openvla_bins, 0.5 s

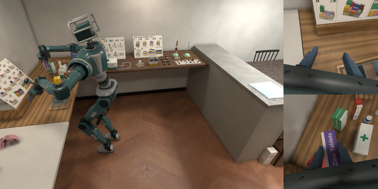R -1013 -352 1751, -40 35 85, 79 -34 51, 37. L -848 16 1315, -63 54 56, 23 -56 80, 66. Base. Camera 1776, 1 -81 -58

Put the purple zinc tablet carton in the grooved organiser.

128 128 128 128 128 128 0 128 128 128 128 128 128 153 63 195 118
